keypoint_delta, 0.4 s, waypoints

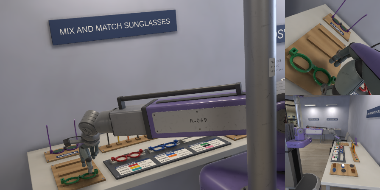R -256 487 1014, 0 100 1, -40 0 92, 53, tips 15 14 122, 24 81 123, 6 82 123, -9 31 78, -18 32 70. Base. Camera 534, -2 22 97, 99 10 0

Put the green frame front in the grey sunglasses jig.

R500528499499499505501499496t500503500i500501500m500497500r500500499l500500501
